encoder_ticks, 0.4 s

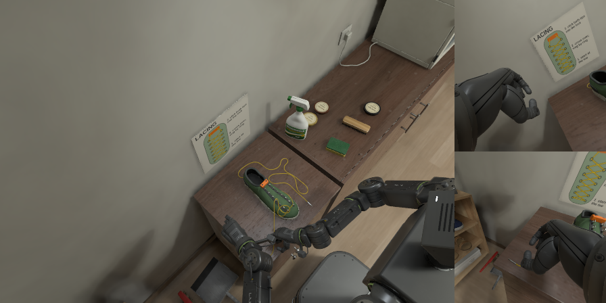R joints 33 8 -77 105 -3 -68 94, 396 170 85, 3 53 -85, 100 4 6, 6, tips 15 26 91, 15 53 92, 6 37 62, -8 34 55, -18 32 50. L joints 49 73 -61 127 21 -46 77, 533 240 251, 43 -21 -88, -90 0 -44, 5, tips 15 -27 91, 15 -52 92, 5 -36 62, -8 -34 55, -18 -33 50. Torso joints 780. Base. Camera 256 398 1295, 41 -29 -86, -71 -70 -10
2420,2138,1170,3237,2010,1271,3114,6,15,26,91,15,53,92,6,37,62,-8,34,55,-18,32,50,2611,2880,1357,3495,2285,1523,2919,5,15,-27,91,15,-52,92,5,-36,62,-8,-34,55,-18,-33,50,780,0,0,2048

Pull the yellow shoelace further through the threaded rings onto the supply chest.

2399,2035,1145,3070,1973,1206,3141,6,15,26,91,15,53,92,6,37,62,-8,34,55,-17,32,49,2610,2880,1357,3495,2285,1523,2919,5,15,-27,91,15,-52,92,5,-37,62,-8,-34,55,-18,-33,49,780,0,0,2048
